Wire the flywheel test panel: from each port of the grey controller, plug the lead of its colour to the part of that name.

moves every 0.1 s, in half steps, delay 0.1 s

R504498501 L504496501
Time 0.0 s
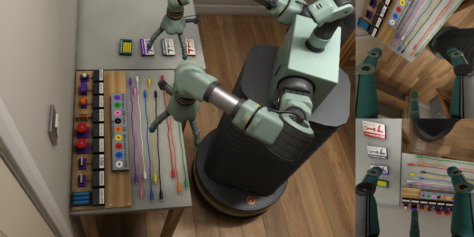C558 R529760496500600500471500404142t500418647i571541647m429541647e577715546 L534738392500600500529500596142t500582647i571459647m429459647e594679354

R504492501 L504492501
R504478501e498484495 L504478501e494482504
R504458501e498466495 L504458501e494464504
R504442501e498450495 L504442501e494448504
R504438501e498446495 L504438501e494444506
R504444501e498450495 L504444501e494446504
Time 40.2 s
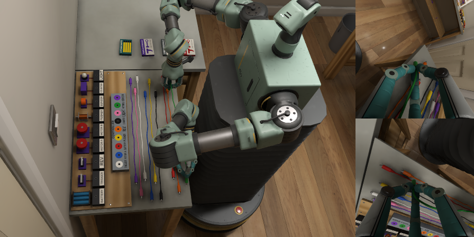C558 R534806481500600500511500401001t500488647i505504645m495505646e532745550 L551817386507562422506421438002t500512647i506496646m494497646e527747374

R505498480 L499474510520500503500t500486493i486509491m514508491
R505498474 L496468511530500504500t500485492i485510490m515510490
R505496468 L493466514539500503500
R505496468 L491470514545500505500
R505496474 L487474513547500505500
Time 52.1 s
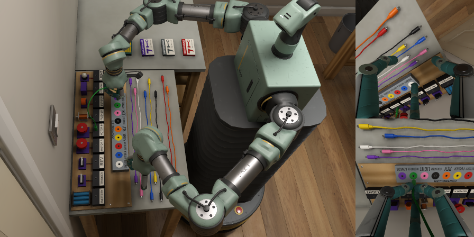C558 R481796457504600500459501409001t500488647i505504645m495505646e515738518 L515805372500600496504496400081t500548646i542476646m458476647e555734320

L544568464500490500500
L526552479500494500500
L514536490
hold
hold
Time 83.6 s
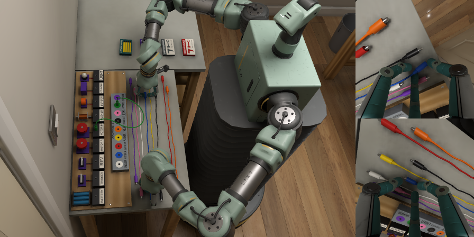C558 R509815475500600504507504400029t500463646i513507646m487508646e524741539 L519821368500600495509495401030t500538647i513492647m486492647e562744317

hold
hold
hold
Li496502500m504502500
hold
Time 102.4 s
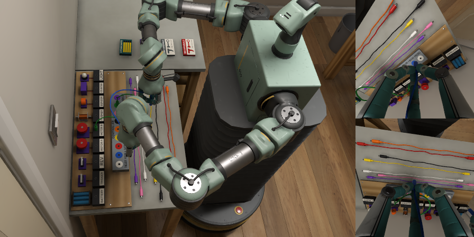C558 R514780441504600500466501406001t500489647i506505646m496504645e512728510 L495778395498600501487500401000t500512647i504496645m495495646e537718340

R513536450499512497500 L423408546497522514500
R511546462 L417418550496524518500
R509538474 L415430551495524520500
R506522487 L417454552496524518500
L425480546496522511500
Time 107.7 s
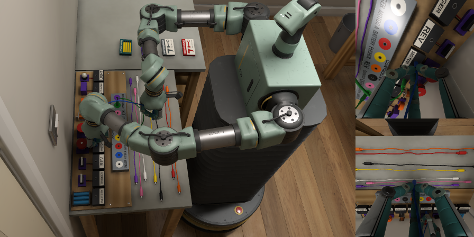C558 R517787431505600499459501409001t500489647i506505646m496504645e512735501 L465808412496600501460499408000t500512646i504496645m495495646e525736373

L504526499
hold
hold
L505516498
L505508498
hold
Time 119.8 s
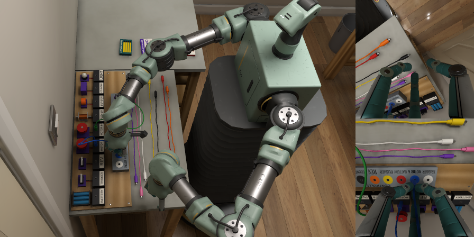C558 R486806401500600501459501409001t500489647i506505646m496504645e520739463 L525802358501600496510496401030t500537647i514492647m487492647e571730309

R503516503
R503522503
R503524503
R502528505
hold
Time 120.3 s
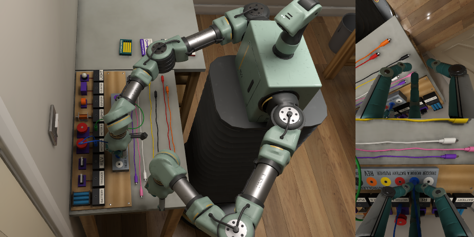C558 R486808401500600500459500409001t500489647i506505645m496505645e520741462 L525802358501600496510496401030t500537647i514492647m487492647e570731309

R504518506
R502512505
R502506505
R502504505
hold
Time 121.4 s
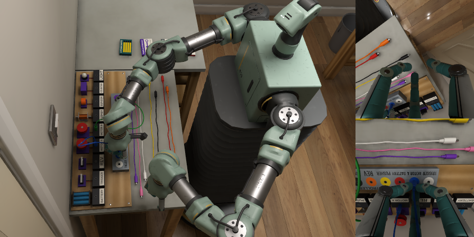C558 R486809401500600501459501409008t500485646i508507645m493507645e520741463 L524802358501600496510496401030t500537647i514492647m487492647e570731309

Rt500495500i504501500m495502501
Rt500493500i504502500m496502502
Rt500492501i502501501
Rt500491501i501500501m499500501
Rt500491501i500499501m500499500
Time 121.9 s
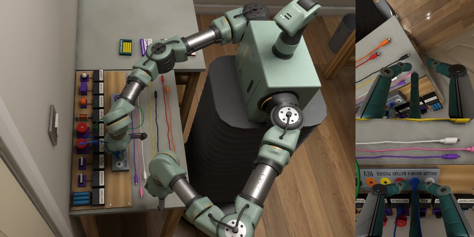C558 R486809401500600501459501409023t500473646i513509646m487509647e520741463 L525802358501600496510496401030t500537647i514492647m487492647e571730309

Rt500491501m500499500
Rt500492500m500499500
Rt500495500
R503496503
R504490506
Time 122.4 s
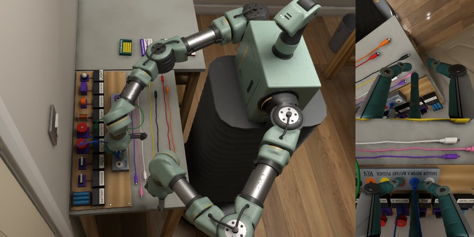C558 R486809401500600501459501409030t500463646i513508646m487508646e520741463 L525802358501600496510496401030t500537647i514492647m487492647e571730309

R508482509
R511462518
R516446527
R533432534
R551428536
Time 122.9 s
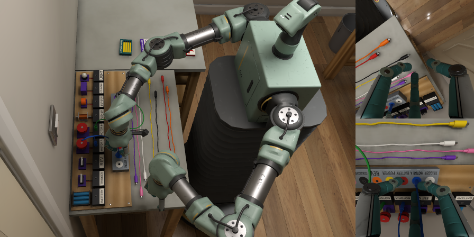C558 R488803404500600501459501409030t500462646i513508646m487508646e517737470 L525802358501600496510496401030t500537647i514492647m487492647e571730309

R578438533
R597450527 L504498508
R607468526 L505500523
R606478530501498498500 L509502543
R589492549501492498500 L511506572
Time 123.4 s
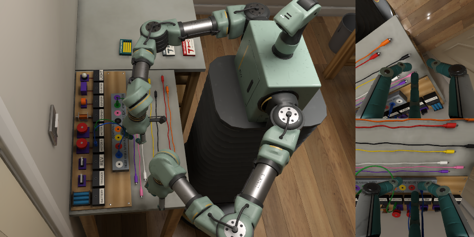C558 R506791411499600501459500409030t500462646i513508646m487508646e513733481 L525803360501600496510496401030t500537647i514492647m487492647e569731310

R565502571501488498500 L514510596
R533514596501484498500e495522589 L514514608499500502500
R512522614501480498500 L514520608
R500528623503478499500 L506526587
R497530626503478499500 L499534563
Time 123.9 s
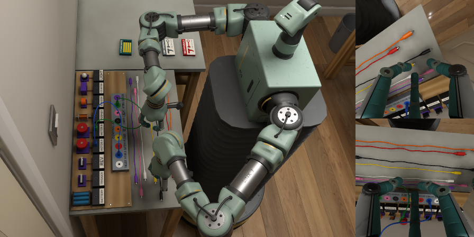C558 R516794429500600501469501405030t500462646i513508646m487508646e513737501 L527806380500600495510495401030t500537647i514492647m487492647e555738321

R496528623503478499500 L485536533
R496528623503476499500 L476536513
R496528623502476501500 L472528501
R495530625502478501500 L477518499
R495530625503478499500 L487506500
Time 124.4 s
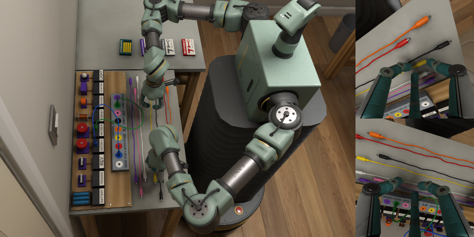C558 R515802459500600502488502401030t500462646i513508646m487508646e518738528 L523814386501600495510495401030t500537647i514492647m487492647e551743326

R495528625503478499500 L495500502
R496530623503478499500 L499498502
R496530617502478501500
R498534599502482501500
R499536578502486501500
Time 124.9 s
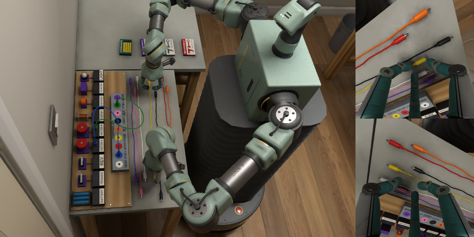C558 R514808484500600503504503400030t500462646i513508646m487508646e530738551 L522815386500600495510495401030t500537647i514492647m487492647e551743326

R498534548502492501500
R500528525
R501516509502498501500
hold
hold
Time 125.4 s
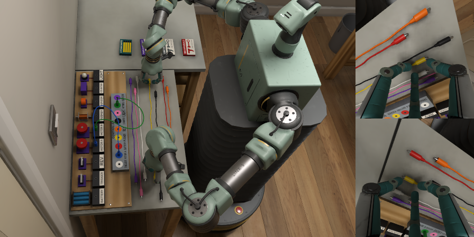C558 R513815492500600504509504400030t500462646i513508646m487508646e534740555 L522815386500600495510495401030t500537647i514492647m487492647e551743326

R503498499500500500500
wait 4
L503498499
R501498498 L503498497
R501498496
hold
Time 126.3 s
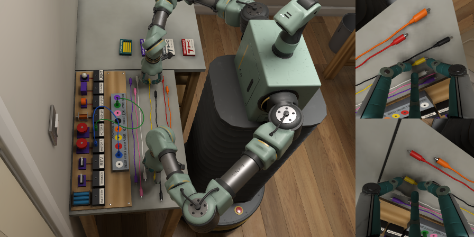C558 R513815492500600504509504401030t500462646i513508646m487508646e534740555 L522815386500600495510495401030t500537647i514492647m487492647e551743326

hold
hold
L502506501500502500500
L502512501
L502520501
L503522499500502500500
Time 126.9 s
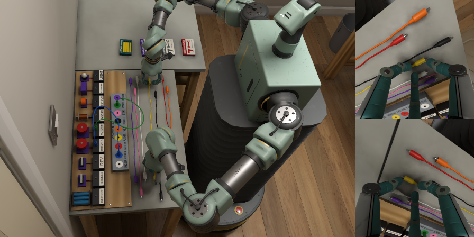C558 R513815492500600504509504401030t500462646i513508646m487508646e534740555 L522817386500600495510495401030t500537647i514492647m487492647e551744326

L504520499
L503514499
L502510501
L503506499
L503504499
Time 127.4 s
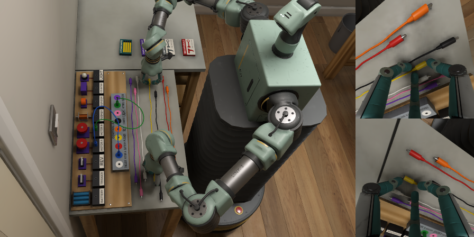C558 R513815492500600504509504401030t500462646i513508646m487508646e534740555 L522820386500600495509495400030t500538647i514492647m487492647e552746326

hold
hold
hold
L503500499
L501500496
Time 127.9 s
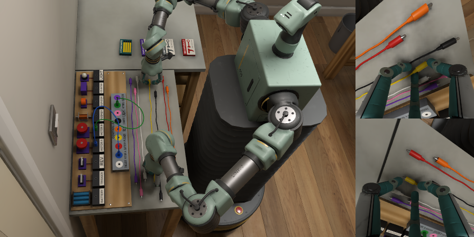C558 R513815492500600504509504401030t500462646i513508646m487508646e534740555 L522821385500600495509495401030t500538647i514492647m487492647e552746326

hold
hold
Li500501500
L503500499
hold
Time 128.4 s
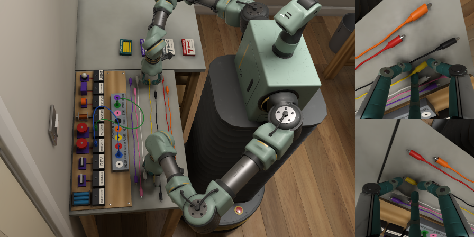C558 R513815492500600504509504401030t500462646i513508646m487508646e534740555 L522821385500600495509495400030t500538647i513491647m487492647e552746326

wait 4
Li497503500m504502500
hold
Li496503500m504502500
hold
hold
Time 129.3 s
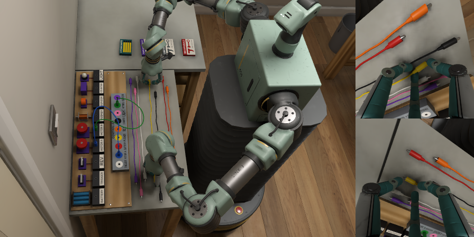C558 R513815492500600504509504401030t500462646i513508646m487508646e534740555 L522821385500600495509495400025t500538647i510494647m490494647e552746326

Lm501501500
hold
hold
hold
L502496501492500499500
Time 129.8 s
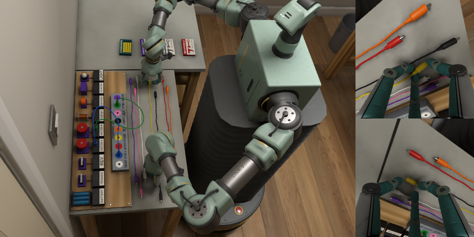C558 R513815492500600504509504401030t500462646i513508646m487508646e534740555 L522821385500600495509495400022t500538647i509495647m492495647e552746326

L501494503484500499500
L500490506471500498500
L500486506463500498500
L501486509457500496500
L502488507453500495500
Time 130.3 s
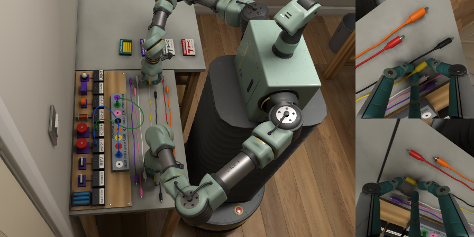C558 R513815492500600504509504401030t500462646i513508646m487508646e534740555 L522820385502597477509477403022t500537647i509495647m492495647e542743336

L502492507453500496500
L500494506453500496500
L502496507453500496500
L500496506453500495500
L502496507455500495500
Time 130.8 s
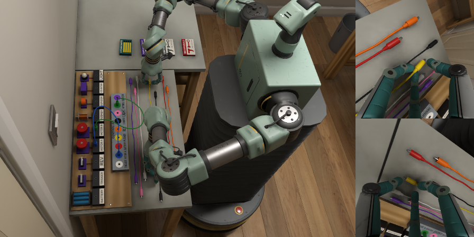C558 R513815492500600504509504401030t500462646i513508646m487508646e534740555 L522818386505583444507444417022t500537647i509495647m492495647e529739359

L501496504457500496500
L502498505463500498500
L501498503471500498500
L502498501484500499500
L503498499492500499500
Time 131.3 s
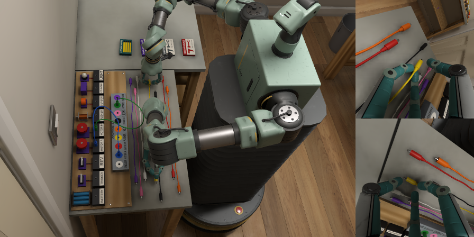C558 R513815492500600504509504401030t500462646i513508646m487508646e534740555 L522817387507563423506422437022t500537647i509495647m492495647e525739376

hold
hold
hold
Lt500493500i496502499m503502499
Lt500496502
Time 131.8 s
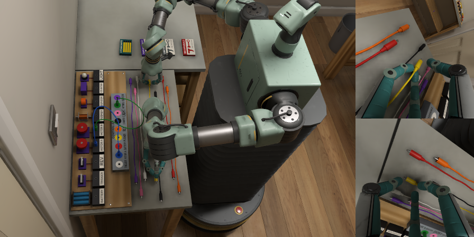C558 R513815492500600504509504401030t500462646i513508646m487508646e534740555 L522817386507561421506421439022t500537647i509495647m492495647e524739377

Lt500496502i496502498
Lt500496502i497502498m503501499
Lt500496502i498501499m502500499
Lt500495501m501500499
Lt500493500i499500500
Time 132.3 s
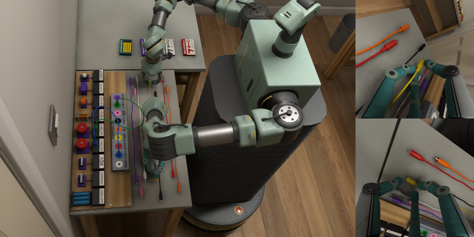C558 R513815492500600504509504401030t500462646i513508646m487508646e534740555 L522817387507562421505421439012t500529650i505497645m495497646e524739377

Lt500491499i500500499
Lt500491499i500500499
Lt500491498i500500499
Lt500490497i500500501
Lt500489497
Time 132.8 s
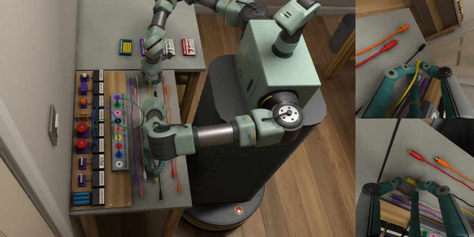C558 R513815492500600504509504401030t500462646i513508646m487508646e534740555 L522817387507562421505421439005t500519649i506496645m495496645e524739377

Lt500489496i499503500m499503500
Lt500489495i497505499m500504500
Lt500488495i496506498m500506500
L503498497i496508496m501507499
hold
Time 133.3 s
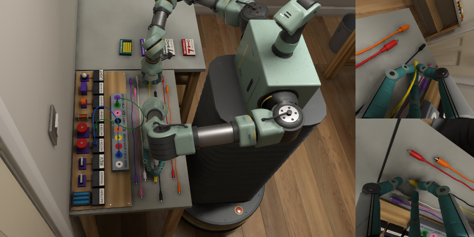C558 R513815492500600504509504401030t500462646i513508646m487508646e534740555 L522817387507562421505421439002t500511647i506495647m493496647e525739377

hold
hold
L502492501506500500500t500497499i500501500m502500499
L501486504512500502500t500493496i494505496m508503495
L499474508522500503500t500487494i488509492m514507492
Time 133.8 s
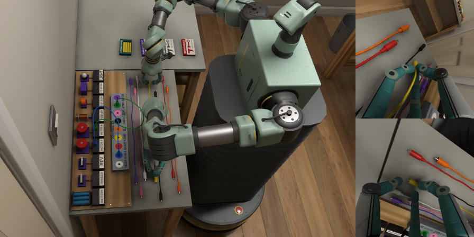C558 R513815492500600504509504401030t500462646i513508646m487508646e534740555 L522817387507563423505422437003t500512648i507495647m493496647e525738375

L500468513530500504500t500484491i483511488m517510488
L499464515539500503500
L501468515543500504500
R502498494 L500474513545500505500t500489494i489509492m511507493
R503498492 L500480513547500505500
